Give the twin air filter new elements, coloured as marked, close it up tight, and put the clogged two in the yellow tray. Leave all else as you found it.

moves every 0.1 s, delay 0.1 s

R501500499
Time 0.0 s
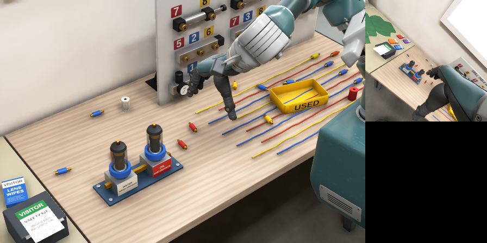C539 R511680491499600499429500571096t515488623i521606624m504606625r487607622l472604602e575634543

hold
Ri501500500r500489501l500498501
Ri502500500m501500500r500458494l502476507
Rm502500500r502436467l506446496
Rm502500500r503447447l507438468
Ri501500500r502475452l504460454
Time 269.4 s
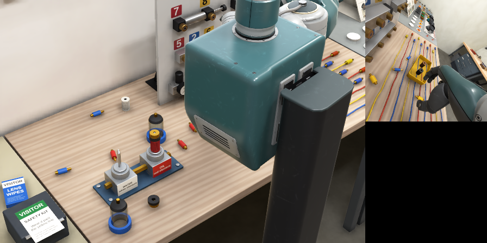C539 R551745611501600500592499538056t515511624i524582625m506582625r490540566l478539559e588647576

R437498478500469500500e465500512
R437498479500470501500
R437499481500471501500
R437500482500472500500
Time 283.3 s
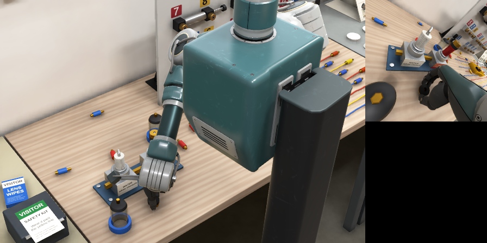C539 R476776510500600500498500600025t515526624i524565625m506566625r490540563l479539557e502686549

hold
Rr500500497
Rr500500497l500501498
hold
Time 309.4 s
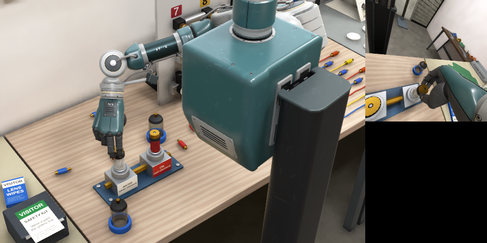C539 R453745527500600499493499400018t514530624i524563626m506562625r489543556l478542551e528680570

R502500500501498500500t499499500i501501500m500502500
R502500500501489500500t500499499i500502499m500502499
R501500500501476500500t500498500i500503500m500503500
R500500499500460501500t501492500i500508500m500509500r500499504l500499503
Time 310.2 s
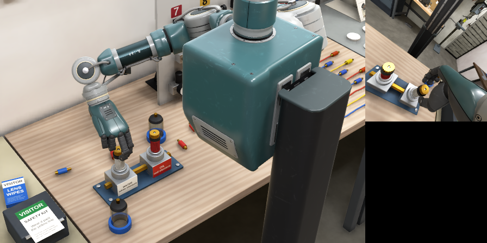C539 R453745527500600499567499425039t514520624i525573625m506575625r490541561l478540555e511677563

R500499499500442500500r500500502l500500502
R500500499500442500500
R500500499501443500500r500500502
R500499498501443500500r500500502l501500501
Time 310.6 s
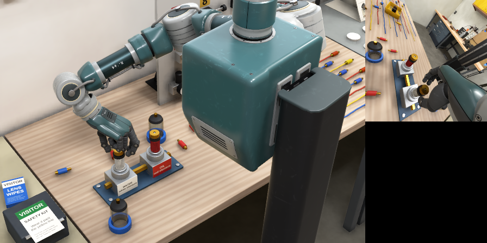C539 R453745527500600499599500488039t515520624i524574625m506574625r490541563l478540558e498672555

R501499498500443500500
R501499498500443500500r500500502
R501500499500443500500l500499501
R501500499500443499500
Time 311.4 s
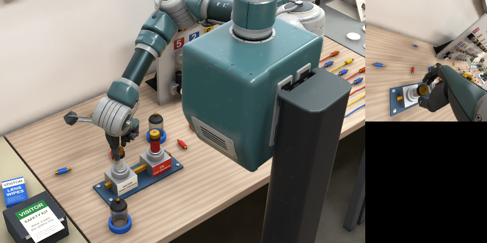C539 R453745526500600500497500600039t515520624i524574625m506574625r490540566l478539560e494656557

R501499499500467500500e523504519
R500500499500482501500
hold
hold
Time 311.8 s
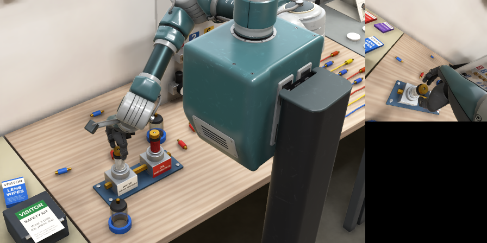C539 R453745527500600500457500590039t515520624i524574625m506574625r490540566l479539560e502657564

hold
R500500499500500500500t500502501i500497500m500497500
Rt500508501i500491500m500491500
Rt500511500i500488500m500488500
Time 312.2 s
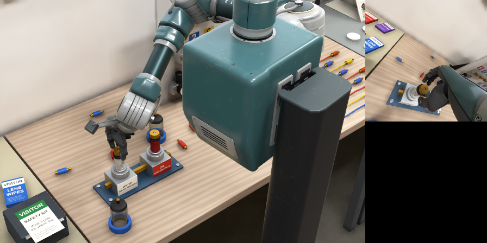C539 R453745526500600500457500590037t515520624i524572625m506573625r490540566l479539560e502657565

R500499498501503500500i500492500m500492500
R500499498501513500500t501512497i499494498m500494498r500500499l500500499
R500500498500525500500t503524492i498489496m500491495r500500497l500500498
R499500499500541500500t504529488i498486494m500488493l501500497
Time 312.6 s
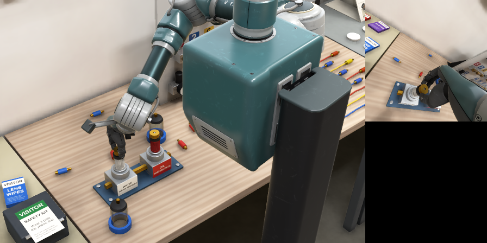C539 R453745527500600500468500595019t515530624i524564625m506563625r490540566l479539559e502658564

R499499499500554500500i498485495r500500497
R499499500501561500500t504531487i498483494m499486494r500500497l501501497e487523479
R499499500501562499500t505534484i497481493m499484493e482505480
R499499501501562499500t506537482i496480492m499483492r500500497l500500498e483495485
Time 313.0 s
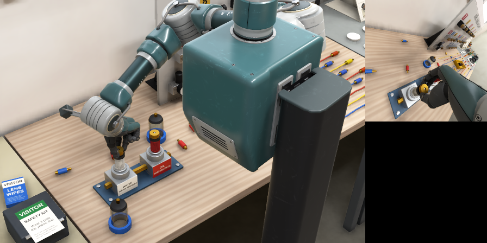C539 R453746526500600500541500591016t514531624i525563625m506562624r490540562l479540556e498668557

R499499501501562500500i496481493r500500497l500500498e489493491
R500499501501562501500t506534484i496482493m499484492l500500498
R500499501501562501500t506532486i497483494m499485494r500501497l500501498e508509504
R501499502500563500500t506529487i497484494m499486494l500501498
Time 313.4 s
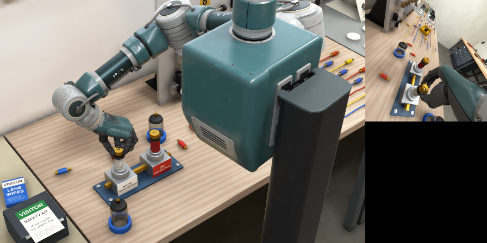C539 R453746526500600500596500527016t514531624i524563625m507562624r490540559l479540553e493667553

R501499502500563500500t505528489i497485495m499487495r500501498
R501500501500562500500t505526490i497486495m499488495r500501498l500501499
R502500501501562501500t505525490i497487495l500501499
R502500501501562501500t505521493i498488496m499490496r500501499
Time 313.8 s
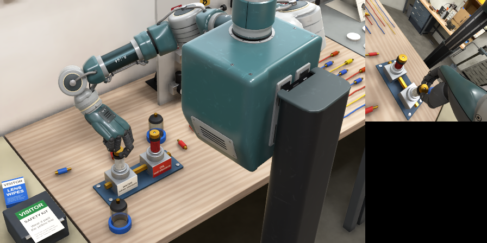C539 R453745526501600500582499443017t514531624i524563625m507562625r490541557l478541551e501673558

R502500500500563501500r500502499e551515525
R502500500500563501500t505524491i498487496m499489496
R502500500500561500500t505525491
R502500500500550500500t505526490m500489495
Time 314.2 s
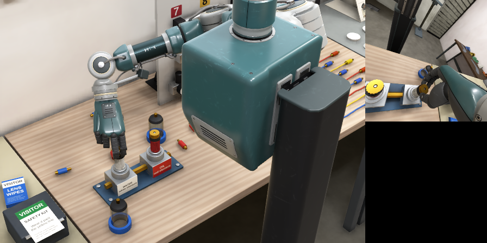C539 R453745527500600500509500400017t515531624i524563625m506562625r490543556l478542551e521678568

R502500499500537501500t505527489i497486495
R502500498500521501500m500488495
hold
hold
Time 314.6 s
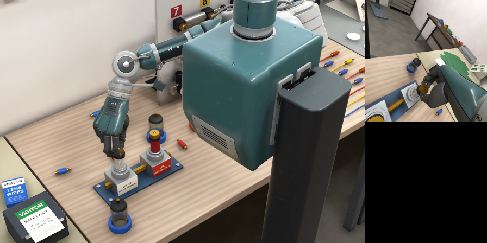C539 R453745527500600499465499406017t515531624i523563625m506562625r490543556l478542551e534679572

hold
Rt502514496i499492498m500494498
R502500498501499500500t499500500i500499500m500499500
Rt500499500i500501500m500501500
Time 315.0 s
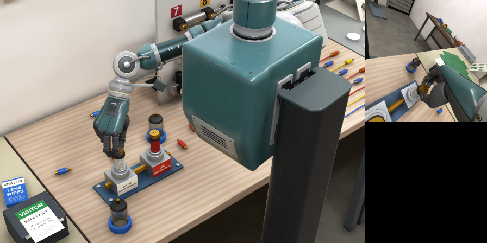C539 R453745527500600499464499407017t515531624i523564626m506563625r490543556l478542551e535679572

R502500499501498500500t500499500i500502500m500502500
R501500499501488500500t501499500i500502500m500502500
R501500499500475500500t501498500i500503500m500503500
R500501499500458500500t501492500i500508500m500508500r500498504l500499503
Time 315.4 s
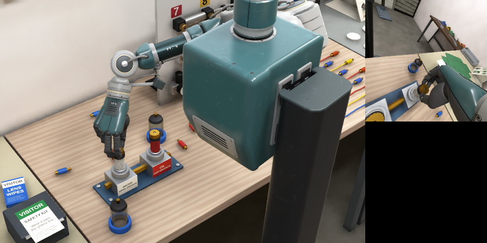C539 R453745527500600500475500403022t514529624i523566626m506565625r490543556l478542551e534679572

R499500499500446500500t501492500i500507500m501510500
R499500498500440500500m501510500r500498507l501498506
R498499498500439500500m500503500r500500504l500499503
R499499498501438500500m500499500r500500504l500500503
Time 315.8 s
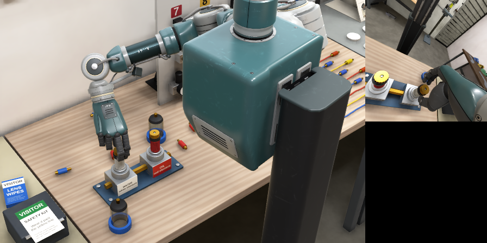C539 R453746527500600499547499412038t515521624i524573626m506576625r490541561l478540555e516677566

R500499499501438500500l500500502
R500499499501439500500r500500502
R500500499501439500500r500500502
R500500499501439500500l501500501
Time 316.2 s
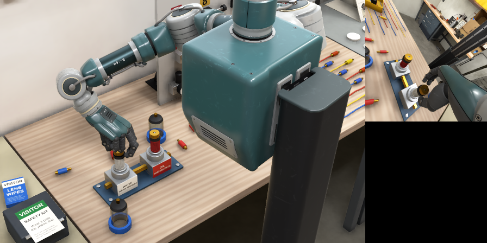C539 R453745527500600499598500479038t515520624i524574626m506574625r490541564l478540558e500673557

R500499499500438500500r500499501
R500499499500439500500r500499501
R501500498500439500500l500499501
R501500498500439500500
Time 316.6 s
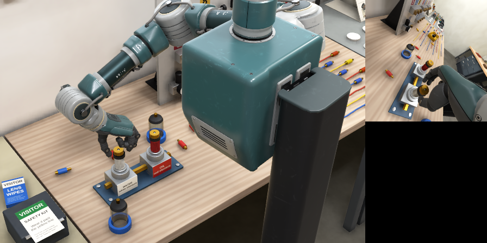C539 R453745527500600500579500561038t515520624i524574626m506574625r490540566l479540559e493666553

R501500498500439500500
R501500499500440500500e506479513
R502500499500442499500e520495522
R502499499500452500500e524501523
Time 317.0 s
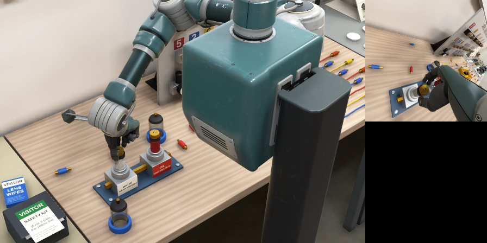C539 R453746526500600500505500600038t515520624i524574626m506574625r490540566l478539559e493656556

R501499499500464500500e524505520
R500500498500480500500
hold
hold
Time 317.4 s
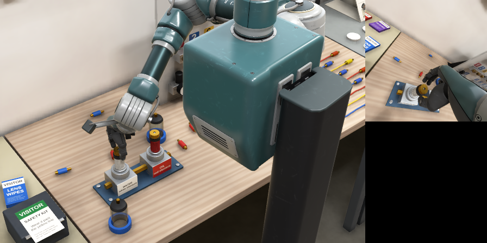C539 R454745527500600500462500592038t515520624i524574626m506574625r490540566l478539559e501658564

hold
R500499499t500502500i500496499m500498500
Rt500508500i500490499m500492500
Rt500511500i500487500m500489500
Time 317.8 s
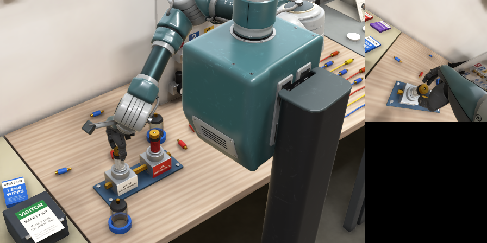C539 R453745526500600500462500593036t515521624i524572625m506573625r490540566l478539559e501658564

R500500499500502500500t500511500m500489500
R500500499500512500500t500504499i500499499m500499499
R500500498500525500500t502516495i499494497m500496497r500500498l500501498
R499500498500541500500t504529487i498487494m499490494r500500497l501500497
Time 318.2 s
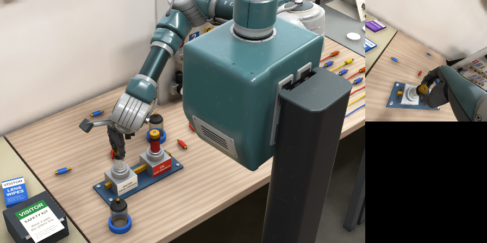C539 R453745527500600500472500596021t515528624i524564626m506564625r490540566l478539559e501658563

R499500499501553500500t505534484i497483493m499485493l501501497
R499500500501560500500t505535483i497481493m499485493r500500497l501501497e488522480
R500500501501561500500t506535482i497481492m499484492r500500497e485505483
R500499501501561500500t506538481i497478492m499481492l500500498e485495487
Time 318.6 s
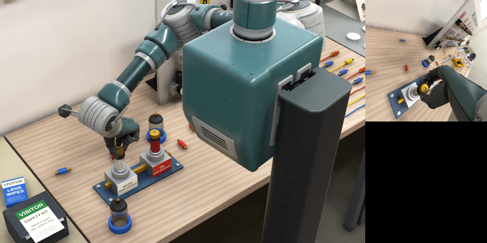C539 R453746526500600500545500589016t514532623i524564625m506563624r490540562l479540556e497668556

R500499502501561500500r500500497l500500498e490493492
R501499502500562500500t506537481m501483492l500500498
R501499501500562501500t507536483i495481493m502484493r500500497l500501498e508509505
R501500501500562501500t507532485i495484493m501486493r499501498l500501498
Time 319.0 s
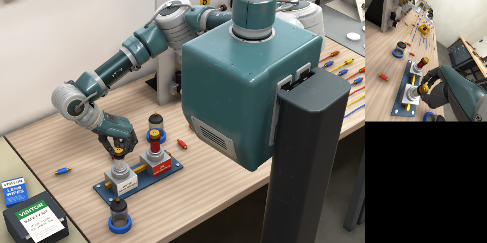C539 R453746526500600500597500524015t513532623i526561625m505562624r491540559l479540553e493667553

R501500501500561500500t508529488i495486495m499487494
R501500501500561500500t508526490i496487495m499488495r500501499
R502500501501561500500t507525491i496487496m500489496r500501499l500501499
R502500500501562501500t506524491i497487495m500490496
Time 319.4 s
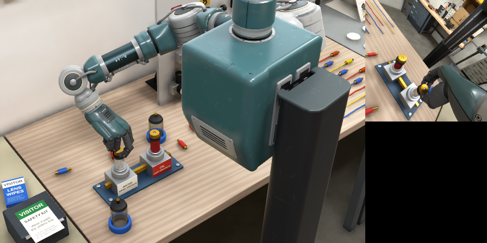C539 R453746526501600500587499451016t514531623i525563625m506562624r490541557l478541552e502673558

R502500500501562501500t505524491r500501499e551515525
R502501500500562501500t505524491i498487495m500491496r500501499
R502500500500559501500t505525490m500490495
R502500500500549501500t506527489i497486495m500489495r499501499
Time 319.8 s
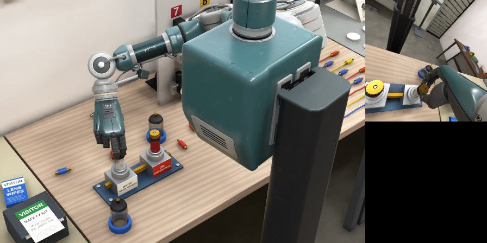C539 R453746527500600500508500400017t514531624i524563625m506562624r490542556l478542551e521678568

R502500499500537500500t506529488i497485494m499487494
R502500498500521500500t507530488i497483494m499486494
Rt507531487
hold
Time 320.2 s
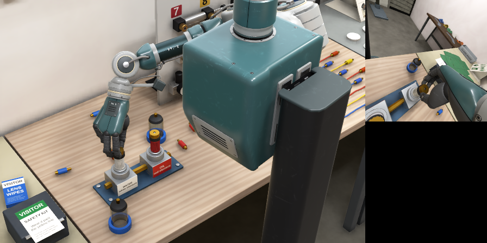C539 R453746527501600499465499407016t514531624i524563625m506563624r490543556l478542551e534679572

Rt507530487
Rt505523492i498487496m500490496
Rt502508498i499496499m500496499
Rt500499500i500501500m500501500
Rt500499500i500501500
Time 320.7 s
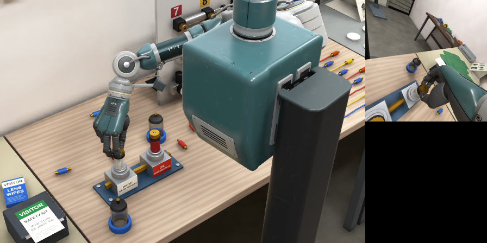C539 R453745527500600499464499407017t514531624i524563625m506563624r489543556l478542551e535679572

R501500499501498501500t500499500i500502500m500502500
R501500499501488501500t501498500i500502500m500502500
R501500499501475500500t501494500i500506500m500506500r500499501l500499501
R500500499501460500500t501491500i500508500m501511500r500499502
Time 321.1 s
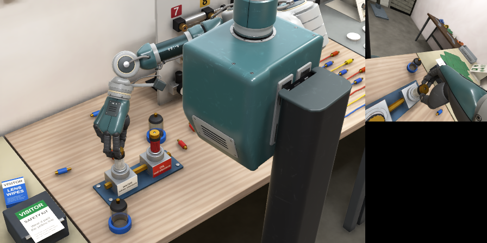C539 R453745527500600500470499405022t514529624i524566626m505565625r489543556l478542551e534679572

R499500499500449500500m501512501r500498506l501498505
R498500498500443500500i500503500m501506501r500499505l501499503
R498499498500442500500m500500501l501498506
R499499499500442500500m500497500r500500502
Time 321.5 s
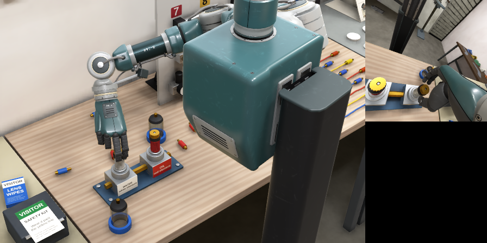C539 R453746527500600500534500406040t515520624i524573626m506577625r490541561l478540555e517677566

R500499499500441500500r500500502l500499504
R500500499501441500500r500500502
R500500499501442500500r500500502
R500499499501442500500r500500502
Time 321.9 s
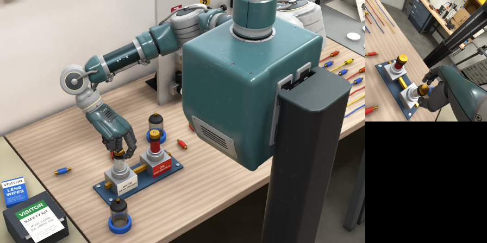C539 R453746527500600499592500461039t515520624i524573626m506574625r490541563l478539559e501673557

R500499499501442500500r500500502
R500500498500442500500
R501500498500442500500
R501500498500442500500
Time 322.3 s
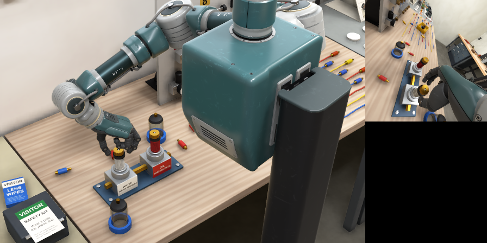C539 R453746527500600500591500541039t515520624i524573626m506574625r490541566l478539559e493667553

R501499498500442500500
R501499499500443500500
R502500499500443499500e508482514
R502500499500443499500e520496521
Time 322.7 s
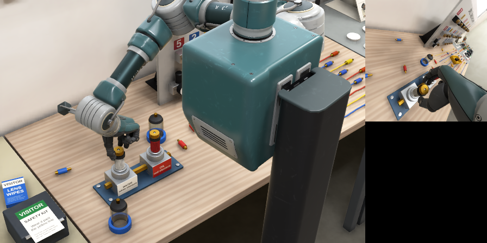C539 R453745526500600500532500595039t515520624i524573626m506574625r490541566l478539559e492658555

R501500498500445500500e531505528
R501500499500454501500e530503525
R501500499500466501500e526503520
R500499498500481500500
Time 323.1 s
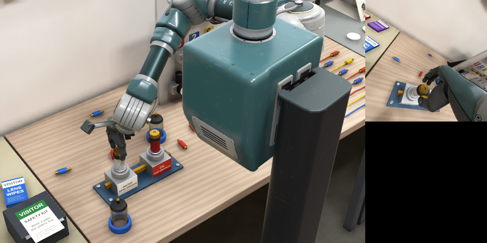C539 R453746526500600500458500591039t515520624i524573626m506574625r490541566l478539559e502657564

R500500498
hold
hold
Rt500502501i500497500m500497500
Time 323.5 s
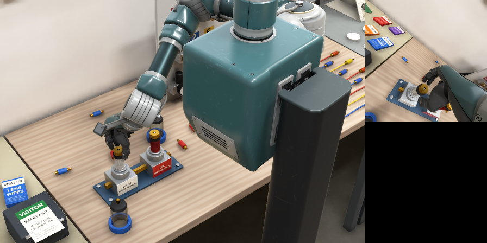C539 R453745526500600500443500582039t515520624i524573626m506574625r490541566l478539559e505657567

R500500499t500507501i500491500m500492500
Rt500511500i500487500m500488500
R500500498500502500500t500512500i500494500m500489500
R500500498500512500500t500505500i500496500m500495500
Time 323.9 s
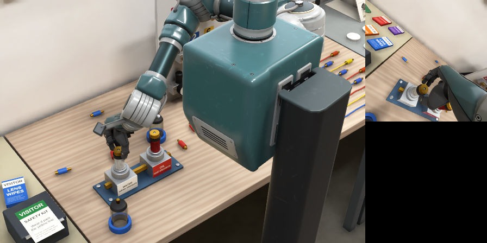C539 R453746527500600500443500582026t515525625i524566626m506567625r490541566l478539559e505657567

R500500498500525500500t501505498i499494498m500497498
R499500499500542500500t502520492i498485495m499489494r500500498l501501498
R499500499500555500500t504533485i497480492m499484491r500500497
R499500498501561500500t505534485m499483492l501501497
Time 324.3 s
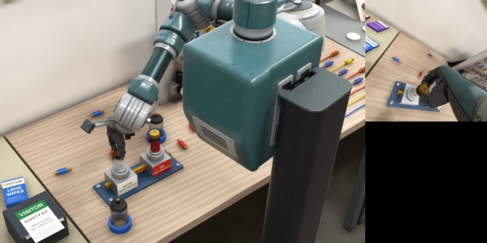C539 R453746527500600500473500596019t514529624i524563625m506563625r490541565l478539559e503663563

R500500499501562500500t507535484i496482493r500500497e480509477
R500500499501562500500t508534485m500482492r500500497l501500498e476489481
R499499500501562500500t508528489i496486495m500485493l500500498e482488487
R500499500500562500500t508527489m500485493r500500497l500500498e491495493
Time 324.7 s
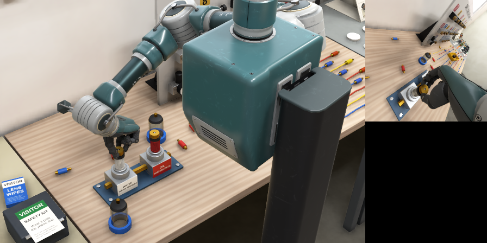C539 R453746526500600500557500582016t512531623i525561625m505563625r490541562l479540556e495668554

R500500501500562501500t508525490i496487495m499485493l500500498
R500500501500562501500t508523492m500487494r500501497l500501498
R500500501500562501500t507522492i497487496r500501497l500501498
R500500501500562501500l500501498
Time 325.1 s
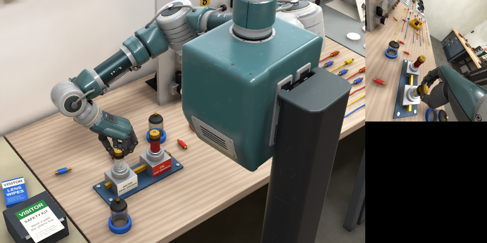C539 R453746526501600500600499509017t514530624i524562625m506563625r490541559l479540553e495669553

R501500501500562501500r500501498
R501500501501563501500
R501500501501563501500
R502501501501562501500
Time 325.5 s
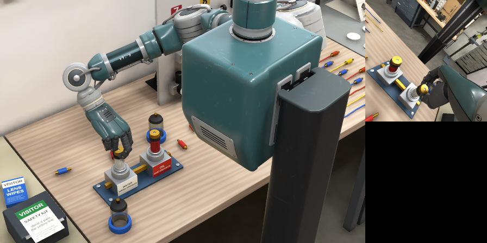C539 R453746526501600500578499438018t514530624i525562626m507563625r490542556l478541551e507675561

R502501501501561501500
R501500500501557501500
R501500500501549502500t510522493i497489496r500501500l500501499
R501500500501536502500t511522493m498486494
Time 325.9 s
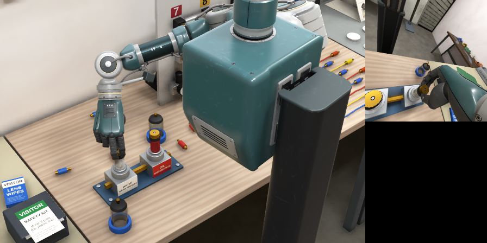C539 R453746527501600500494500400017t511530623i525561625m507564625r490542556l478541551e527678570

R500500500501523501500t512522493
R500500500501511501500t513522492
R500500500501504501500
hold
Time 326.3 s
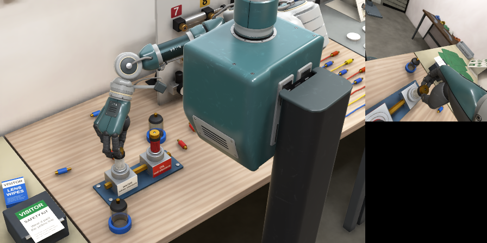C539 R453746527501600499459499409017t510530623i524561625m506564625r490543556l478542550e536679573

Rt514523492
Rt511518494i498491496m500489495
Rt504506499i499497499m500496499
Rt499499500i500501500m500501500
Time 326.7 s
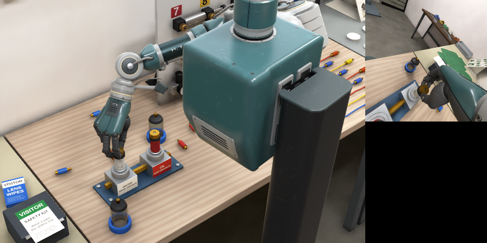C539 R453746527500600499458499409017t512531624i524562626m506564625r490543556l478542550e536679573

Rt499498500m500501500
Rt500498500i500501500m500502500
Rt501497500i500502500m500502500
R500499499t501494500i499507500m500506500r500499501l500499501
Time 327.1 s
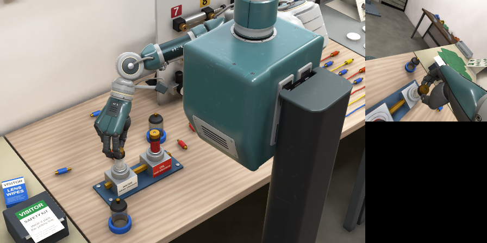C539 R453746527500600500458500409021t510529624i524564626m506566626r490543556l478542550e536679573

R500494499t503489500i500514499m500511499r500498504l501497503
R500487500500499500500t503485501i500521499m500515500r500499504l500499504
R504480508500493500500t503483501i500518500m500516500r500499507l501498504
R509477519500486500500t502484500i499514500m500515500r500499505l501499505
